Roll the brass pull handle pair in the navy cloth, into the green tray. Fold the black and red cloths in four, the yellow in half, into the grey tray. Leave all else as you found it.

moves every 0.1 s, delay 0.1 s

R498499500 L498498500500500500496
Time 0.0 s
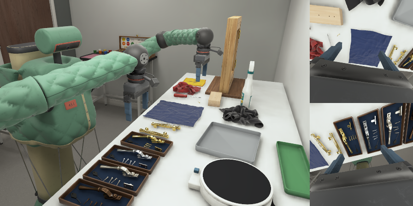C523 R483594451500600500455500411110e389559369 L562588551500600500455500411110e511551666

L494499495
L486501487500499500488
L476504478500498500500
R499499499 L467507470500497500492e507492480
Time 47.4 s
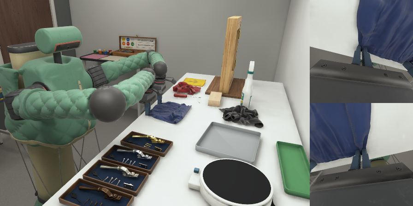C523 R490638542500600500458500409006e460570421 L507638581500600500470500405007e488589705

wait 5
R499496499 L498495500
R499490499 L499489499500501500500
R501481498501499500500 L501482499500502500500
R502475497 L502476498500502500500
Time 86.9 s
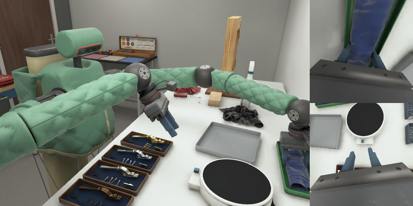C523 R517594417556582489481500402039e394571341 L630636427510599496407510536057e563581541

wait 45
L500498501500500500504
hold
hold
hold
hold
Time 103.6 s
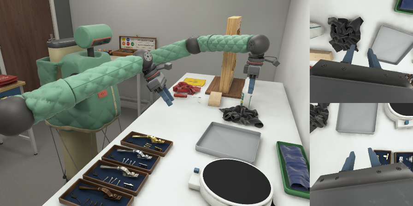C523 R518594480556582489481500402039e395571404 L613592509500600500456500410039e560553624

L500499496 B498504500
L500499498 B498503500
L499498499 B499502500
hold
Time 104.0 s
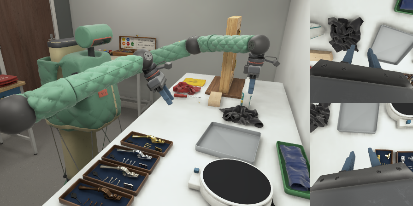C523 R518594482556582489481500402039e395571406 L613592509500600500456500410039e560553624

hold
hold
R503499504500500501500 L499499505500503500500
R506499506501501502500 L499500510500508500500
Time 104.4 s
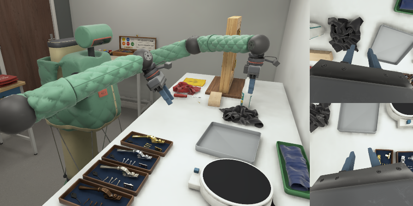C523 R518594482556582489481500402039e396571406 L613592510500600500455500411039e560553624

R511500509502501503500 L499501515500512500500
R514501511503502503497 L499503518500515500500
R516502512503502504497 L498504519500517500500
R516502511503502504500 L498505520500517500497e504508513
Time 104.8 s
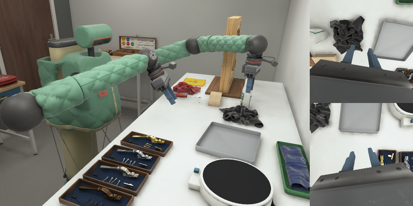C523 R524595486552585491479503402039e404569408 L613594516500600500437500422039e562555631

R516502511503501504500 L497504519500517500500e503506512
R516502511504501504500 L497503519500517500500
R517503512504501504500 L496505518500517501500
R518504511504502503497 L496507519500517501500
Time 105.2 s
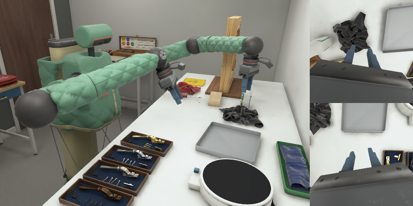C523 R530597490547588494477506403036e413568410 L612596522501600500422501437036e563557640

R519504511504502503500 L496507519500517500500
R518504511505501504500e524500507 L496506519500517500497
R518504512505501504500 L495506518500518500500
R518504511505501504500 L494507518500518500500e503510512
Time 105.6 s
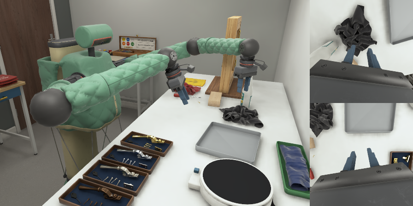C523 R538599494542591499474511404034e422567413 L611599530500600500409500458033e564560648

R519505511505501504500 L494508518500517500500e503510512
R519505509505501504497 L493509519500517501500e503511513
R519506509505501504500 L493510519500518501500e503512513
R520506509506501504496 L492509520500519500500e502511515
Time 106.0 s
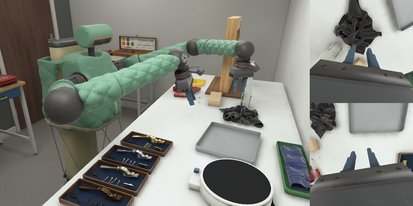C523 R547602498535593506472517406031e431568416 L608604538500600500401500486033e565563656

R520506509507501504500 L491509519500519500497
R520507508507501504500 L490510519500518500500
R520508508507501503500 L490511519500518500500
R521509508507501503497 L490512518500518500500
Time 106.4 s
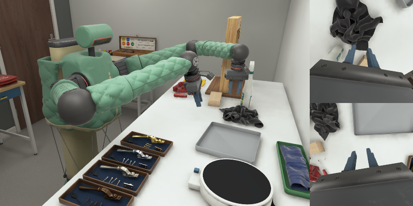C523 R555605501530594514469523408030e439572418 L605608545500600500400500510030e565566665

R522509509507501504500 L491514517500518501500
R523509510508501504500 L491515516500517501500e501512511
R524511511508501503500 L491515515500516500500
R524512512508501502500 L491515513500515500497
